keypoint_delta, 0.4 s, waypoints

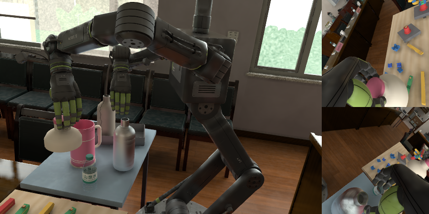R -110 400 989, 0 100 -1, 16 -1 -99, 51, tips 15 14 125, 21 80 126, 4 80 125, -13 80 122, -28 82 109. L -263 347 721, 0 100 0, -43 0 90, 39, tips 15 -18 124, 21 -72 125, 4 -73 126, -12 -66 122, -27 -68 109. Base. Camera 670, 3 36 93, 100 -8 0

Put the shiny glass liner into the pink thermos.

R506533504500499495499499504t500500500i500500500m500500500l500500500 L500500500507500486493500514t501486498i499508498m501506498r500500500l500500500
